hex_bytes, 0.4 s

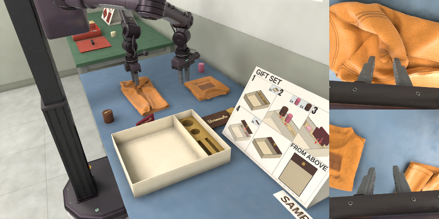R 41 579 1157, 0 100 0, -70 0 -71, 33. L -225 663 1352, 0 100 0, 46 0 -89, 34. Base. Camera 706, -5 54 84, 100 9 0

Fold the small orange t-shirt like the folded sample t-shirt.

8557657D07FA7F2AB0B3F8048028B1800800800B0B800800800
